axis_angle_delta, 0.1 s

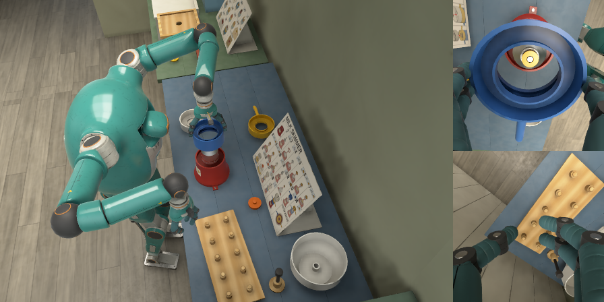R 331 -417 322, -1 1 -100, 50 87 0, 24, tips 0 -21 145, 12 20 146, -12 20 146. L 350 31 288, 0 1 -100, -94 -35 0, 122, tips 0 70 146, 12 -69 147, -12 -69 147. Base. Camera 566 -1019 1470, -9 62 -78, 100 9 -4

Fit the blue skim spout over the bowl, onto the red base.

right position: 0.0 0.1 0.0; gripper: 2.4; thumb: 0.0 0.0 0.0; index: 0.0 0.0 0.0; middle: 0.0 0.0 0.0
left position: -0.2 -0.3 -2.6; rotation: -0.52 -0.13 -0.85 0.6; gripper: 10.7; thumb: 0.0 -2.1 0.4; index: 0.0 1.6 0.4; middle: 0.0 1.6 0.4
base: 0.0 0.0 0.0
